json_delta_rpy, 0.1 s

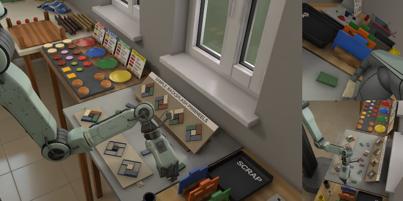R 523 -277 19, 7 -1 -100, -5 -100 1, 26, tips 20 25 149, 20 87 150, 8 53 80, -13 50 71. Base. Camera 51 -879 930, 44 67 -60, 84 -54 1

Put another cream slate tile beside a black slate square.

{"arm": {"position": {"x": -0.2, "y": 1.6, "z": 8.0}, "rotation": {"roll": 0.1, "pitch": 0.0, "yaw": 0.3}, "grip": 0.10}}
